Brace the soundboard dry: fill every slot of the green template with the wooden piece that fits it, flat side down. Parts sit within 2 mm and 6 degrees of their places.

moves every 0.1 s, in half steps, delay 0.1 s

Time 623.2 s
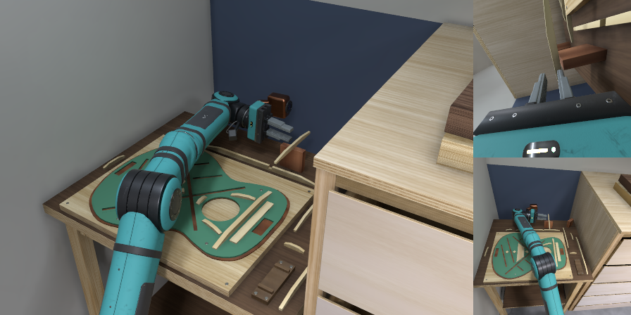C534 R531686559582508443493600504022

R477460488487490561500
R472482488487486573500
R470492488487482577500
R470498488487476577500
R468500489489472576500
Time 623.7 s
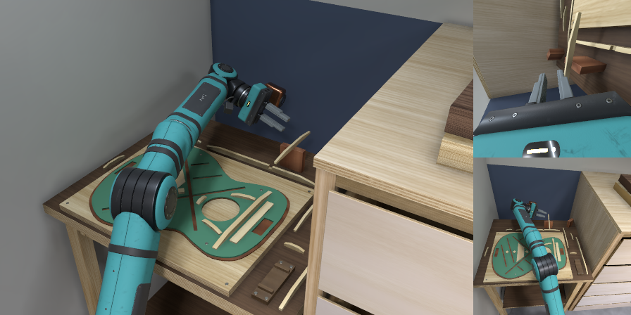C534 R527678557576536447454588494022

R468502489492466574500
R467506491494464573500
R466504490498460571500
R465506492499458570500
R465506492503454568500
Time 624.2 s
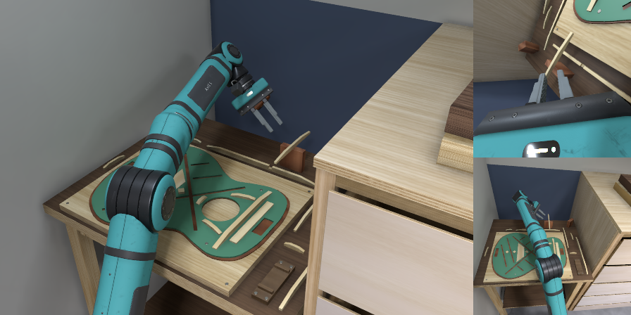C534 R520679556559570459419552472022

R464504491506452566500
R463504492510448564500
R463502492513446562500
R464504493516444558500
R464502493520444553500
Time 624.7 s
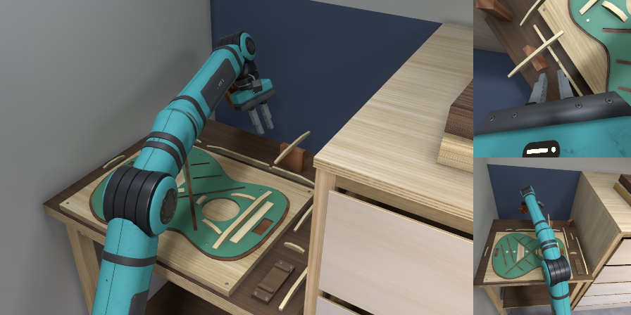C534 R513681554531593479419514443022

R468502493521450548500
R471502494521458539500
R478506494516470528500
R484510496509482516500
R491508496504492507500
